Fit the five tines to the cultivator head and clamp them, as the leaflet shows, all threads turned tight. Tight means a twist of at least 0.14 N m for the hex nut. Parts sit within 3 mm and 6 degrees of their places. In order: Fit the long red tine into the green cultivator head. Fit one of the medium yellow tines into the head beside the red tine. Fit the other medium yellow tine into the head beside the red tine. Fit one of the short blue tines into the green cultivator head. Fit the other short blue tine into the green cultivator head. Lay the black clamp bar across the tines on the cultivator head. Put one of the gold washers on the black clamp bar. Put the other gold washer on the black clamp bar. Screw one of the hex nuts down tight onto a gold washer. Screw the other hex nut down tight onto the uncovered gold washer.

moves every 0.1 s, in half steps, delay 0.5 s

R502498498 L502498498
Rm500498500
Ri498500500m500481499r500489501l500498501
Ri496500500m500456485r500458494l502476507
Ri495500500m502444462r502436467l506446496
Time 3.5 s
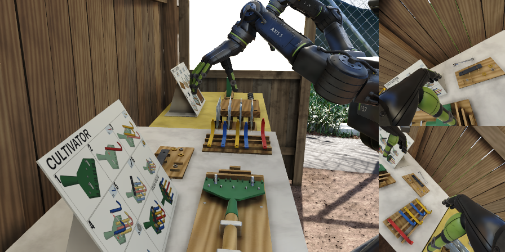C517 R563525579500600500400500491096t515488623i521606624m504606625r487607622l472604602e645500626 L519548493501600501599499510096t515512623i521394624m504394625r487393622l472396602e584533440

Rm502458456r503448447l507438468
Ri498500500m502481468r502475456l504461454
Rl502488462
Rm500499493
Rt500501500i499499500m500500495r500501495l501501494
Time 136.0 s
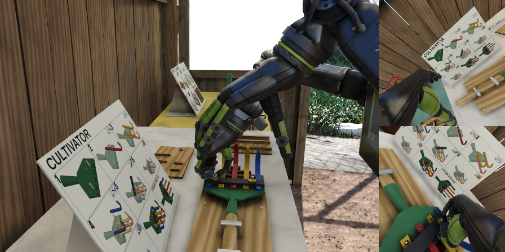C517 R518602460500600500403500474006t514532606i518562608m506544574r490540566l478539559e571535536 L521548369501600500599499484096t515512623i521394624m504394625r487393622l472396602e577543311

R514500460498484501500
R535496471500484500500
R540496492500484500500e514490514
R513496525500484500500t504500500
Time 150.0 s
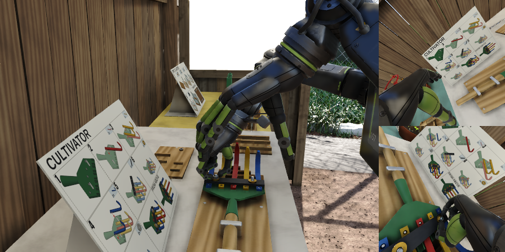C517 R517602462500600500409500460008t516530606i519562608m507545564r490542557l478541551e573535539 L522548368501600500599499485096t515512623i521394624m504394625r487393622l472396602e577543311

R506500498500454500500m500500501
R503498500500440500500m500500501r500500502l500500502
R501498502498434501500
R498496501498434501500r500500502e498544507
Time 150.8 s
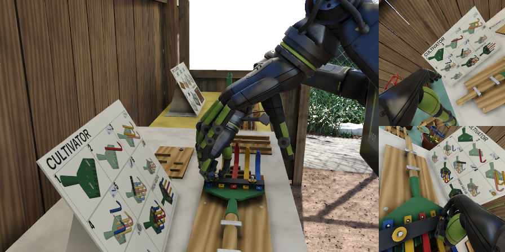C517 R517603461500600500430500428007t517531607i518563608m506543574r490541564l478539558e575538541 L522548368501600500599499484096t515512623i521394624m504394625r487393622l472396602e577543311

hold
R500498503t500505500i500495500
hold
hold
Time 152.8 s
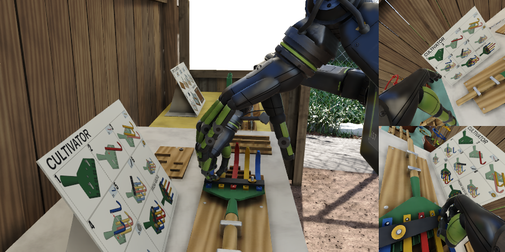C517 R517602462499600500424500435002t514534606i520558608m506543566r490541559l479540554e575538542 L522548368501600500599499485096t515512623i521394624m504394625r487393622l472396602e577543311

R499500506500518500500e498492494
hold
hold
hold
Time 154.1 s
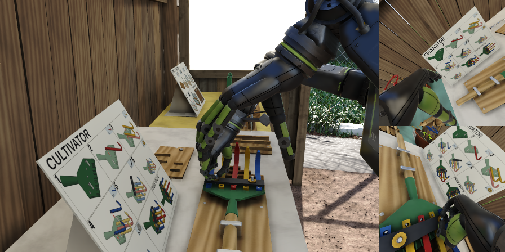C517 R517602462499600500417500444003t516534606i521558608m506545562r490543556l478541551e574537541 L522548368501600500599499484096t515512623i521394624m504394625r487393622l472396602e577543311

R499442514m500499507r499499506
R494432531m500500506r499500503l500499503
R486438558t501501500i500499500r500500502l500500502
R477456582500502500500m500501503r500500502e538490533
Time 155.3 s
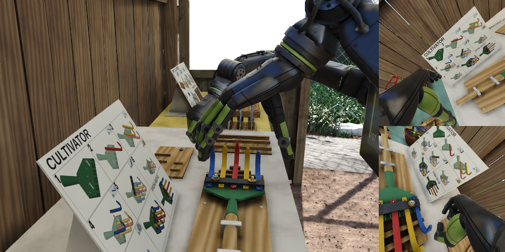C517 R509585490500600500415500448012t517528606i517566608m506544574r490540565l479539559e588534552 L522548368501600500599499484096t515512623i521394624m504394625r487393622l472396602e577543311

R471512597500506500500
R473522593500506500500
R475534589501506502500
R475544586501506502500e488522495
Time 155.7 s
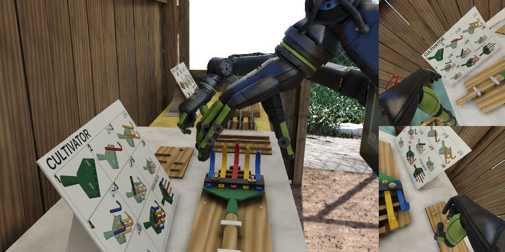C517 R502585511500600500412500452013t517527606i517566608m506544574r490541566l479539559e592537555 L522548368501600500599499485096t515512623i521394624m504394625r487393622l472396602e577544311

R476548577e481526490
R479548569e476530486
R485542554e480526485
R489530537
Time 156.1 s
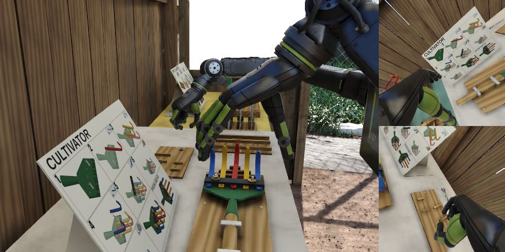C517 R497589530500600500411500455013t517527606i517566608m506544574r490541566l479539560e592541556 L522548368501600500599499485096t515512623i521394624m504394625r487393622l472396602e577544311

R495514519
R499500506
hold
R503498500500502500500
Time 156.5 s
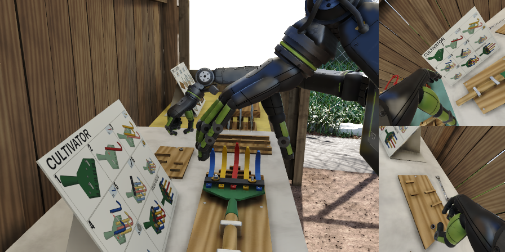C517 R492600546500600500410500457013t517527606i517566608m506544574r490541566l479539560e588546554 L522548368501600500599499485096t515512623i521394624m504394625r487393622l472396602e577543311

hold
hold
hold
hold
R502496499
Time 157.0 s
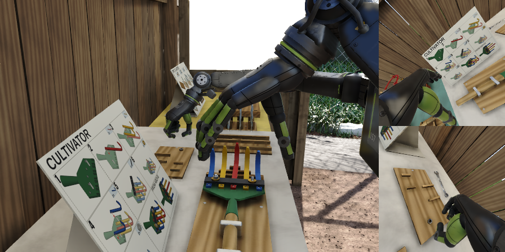C517 R491603550500600500410500457013t517527606i517566608m506544574r490541566l479539560e586549552 L522547368501600500599499484096t515512623i521394624m504394625r487393622l472396602e577544311

hold
R502496499
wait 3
R506508495500502500500
R511520491500506500500
R512532490500510500500
R511538491500512500500
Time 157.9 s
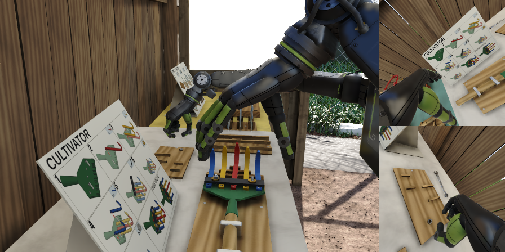C517 R491603550500600500409500458013t517527606i517566608m506544574r490541566l479539560e586549552 L522548368501600500599499484096t515512623i521394624m504394625r487393622l472396602e577544311

R508536494500508500500
R505532496
R503524497
R502514499
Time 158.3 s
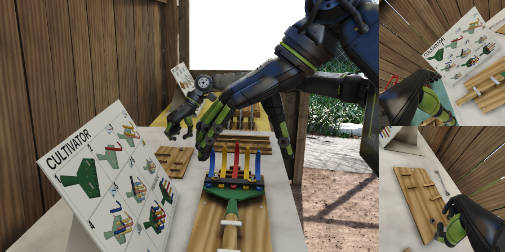C517 R492607548500600500408500461013t517527606i517566608m506544574r490541566l479539560e588550554 L522548368501600500599499484096t515512623i521394624m504394625r487393622l472396602e577544311

R503506500
R503502500
hold
hold
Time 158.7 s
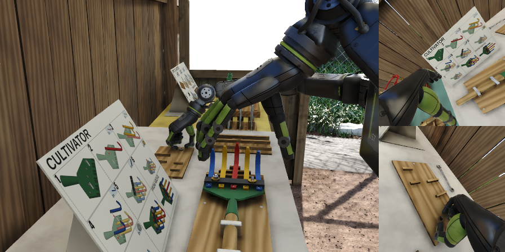C517 R493614547500600500406500465013t517527606i517566608m506544574r490541566l479539560e589553554 L522548368501600500599499485096t515512623i521394624m504394625r487393622l472396602e577544311

Rt500505500i500496500
hold
Ri500496500
Ri500496500
Ri500496500
Rt500498501i500496501
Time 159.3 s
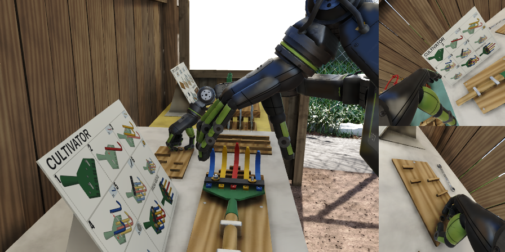C517 R493615547500600500406500465012t517528606i517566607m506544574r490541566l479539560e589553554 L522547368501600500599499484096t515512623i521394624m504394625r487393622l472396602e577544311

R503502500t500496501i500496501
Rt500496500i500496500
Ri500495500
Ri500495500
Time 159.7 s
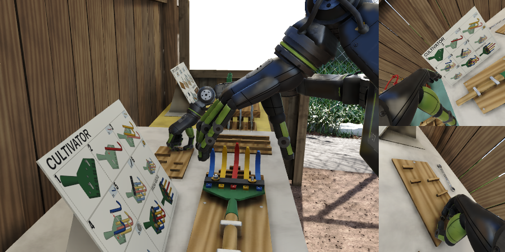C517 R493615547500600500406500465006t517532606i518562607m506544574r490541566l479539560e589553554 L522548368501600500599499485096t515512623i521394624m504394625r487393622l472396602e577544311

hold
Ri500496500
Rt500503499i500499499
Rt501505498i501497498m500500497r500500497l500500497
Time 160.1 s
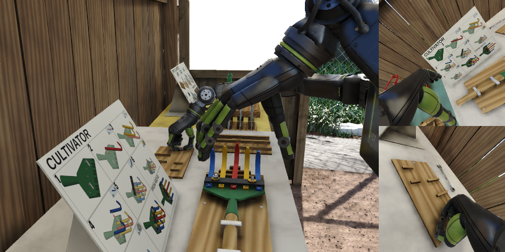C517 R493615547500600500406500465006t517529606i518557608m506544574r490541566l479539560e588553554 L522548368501600500599499484096t515512623i521394624m504394625r487393622l472396602e577544311

Rl501500497
Rt500504498m500500497r500500497
Rt500503499i501495498m500500497r500500497l501501497
Rm500500497
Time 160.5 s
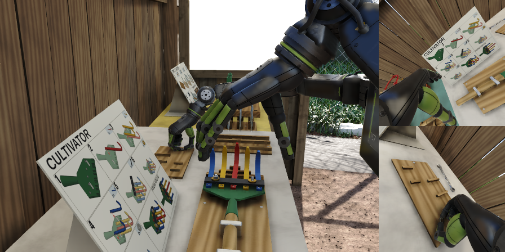C517 R493615547500600500406499465006t517528606i519554608m506544574r490541566l479539560e588553554 L522548368501600500599499484096t515512623i521394624m504394625r487393622l472396602e577544311

Ri500495498m500500497r500500497
R503496500t499502498m500500497r500500497l500500498
R503484500
R503466500m500500497r500501497l500500498e503478503
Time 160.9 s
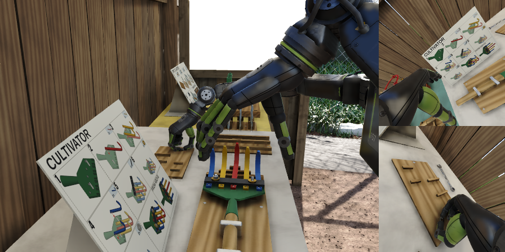C517 R493615547500600500406500465004t518531606i519555607m506544571r490540563l479539557e589553554 L522547368501600500599499484096t515512623i521394624m504394625r487393622l472396602e577544311

R503444500
R503426497500502500500i501494497m500500497l500501498
R505412496
R512410483500506500500m500501498r499501499
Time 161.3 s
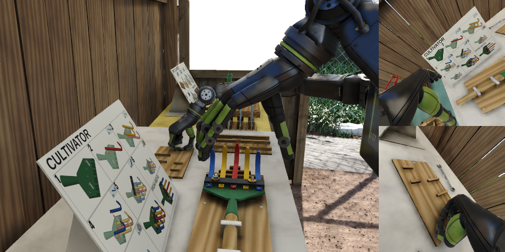C517 R493614547500600500406500465003t518532607i519556608m506544567r490540559l479540554e589553554 L522548368501600500599499485096t515512623i521394624m504394625r487393622l472396602e577544311

R524418460500510500500
R536440437500512500500e533458514
R546464420500514500500
R549484412499516498500
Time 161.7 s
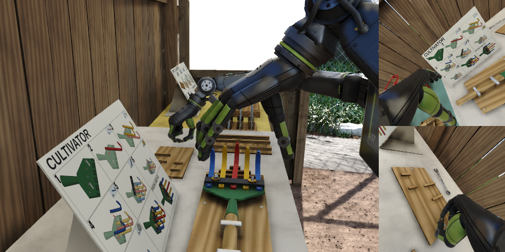C517 R493602547500600500406500465003t518532606i519556608m506544564r491541557l479541552e590546555 L522547368501600500599499484096t515512623i521394624m504394625r487393622l472396602e577544311

R550494409499518498500
R550498407499518498500
R550498409500518500500
R551500408499518498500e488478489
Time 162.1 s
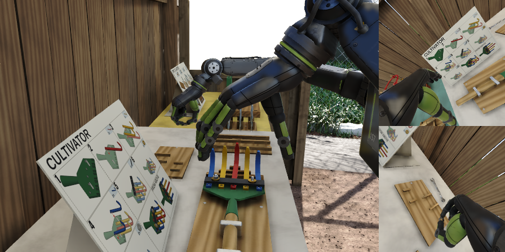C517 R497588539500600500404500471004t518532606i519556608m506545563r490542556l478541551e595539558 L522547368501600500599499484096t515512623i521394624m504394625r487393622l472396602e577544311

R551498408499518498500e482472484
R550498409499518498500
R550498409499518498500
R550498409500518500500
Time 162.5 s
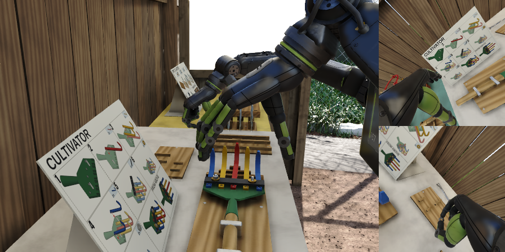C517 R507586520499600500401499484004t518532606i519556608m506545563r490542556l478541551e600535559 L522548368501600500599499485096t515512623i521394624m504394625r487393622l472396602e577544311

R550498409500516500500
R551500411499516498500
R551500411499514498500e442468436
R551502411499510498500
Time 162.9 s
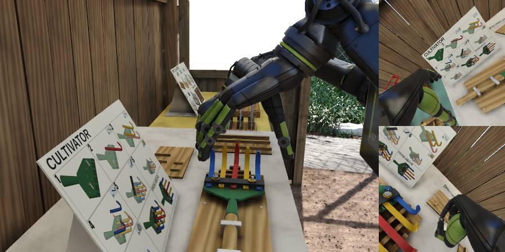C517 R519586497500600500400500498004t518532606i519556608m506545563r490542556l478541551e594529555 L522548368501600500599499485096t515512623i521394624m504394625r487393622l472396602e577544311

R549502412500506500500
R544518427
R533540452
R519548476499500498500
